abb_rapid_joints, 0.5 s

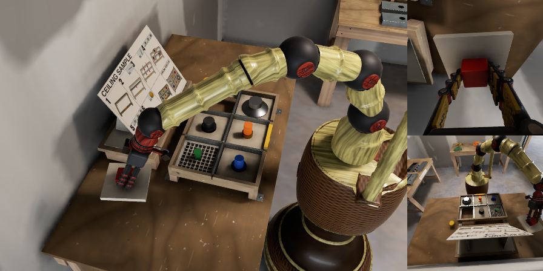R joints -32 24 32 57 -12 43 25, 743 398 1003, 41 9 -91, -24 97 -1, 51. Torso joints 163. Base. Camera 281 985 1978, 21 -63 -75, -96 -29 -2
MoveAbsJ [-31.8,24.5,32.0,57.1,-11.6,42.8,24.8], vmax, fine, tool0;
g_MoveTo 50.7;
Set_torso [163.1];
Set_base [0.0,0.0,0.0];

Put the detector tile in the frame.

MoveAbsJ [-34.4,4.8,41.1,76.3,-18.5,36.5,36.4], vmax, fine, tool0;
g_MoveTo 42.6;
Set_base [-0.1,0.2,0.0];
